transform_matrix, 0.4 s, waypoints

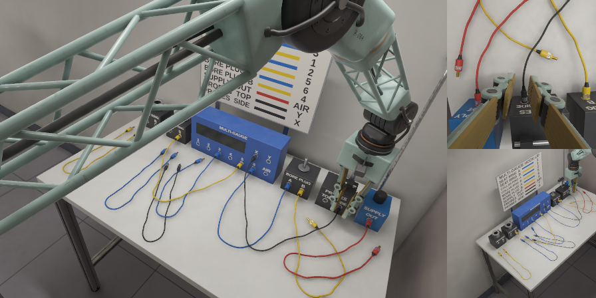R 920 -429 88, 0 1 -100, 20 98 1, 26. Base. Camera 193 -384 754, 70 37 -62, 52 -85 8
matrix: -0.980 0.199 -0.004 0.920 0.199 0.980 0.008 -0.429 0.005 0.007 -1.000 0.088; gripper: 0.026
base: 0.000 0.000 0.000

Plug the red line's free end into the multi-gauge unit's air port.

matrix: -0.955 0.298 0.002 0.900 0.298 0.955 0.000 -0.568 -0.002 0.001 -1.000 0.088
